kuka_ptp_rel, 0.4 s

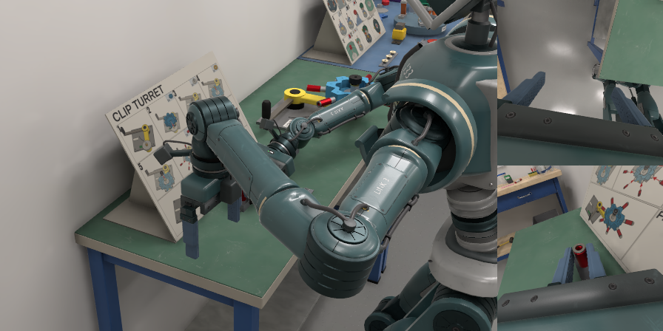R joints 54 29 -84 94 -69 16 -57, 447 96 46, 17 93 -32, 98 -18 0, 22. L joints 112 98 -99 125 -85 101 -152, 301 418 181, 1 0 -100, 0 -100 0, 110. Torso joints 413. Base. Camera -195 1113 798, 46 -74 -50, -85 -53 1

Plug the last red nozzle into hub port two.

R: PTP_REL {A1 0.86, A2 0.22, A3 -0.52, A4 0.53, A5 -0.29, A6 -0.29, A7 1.08}
R: GRIP(0.1)
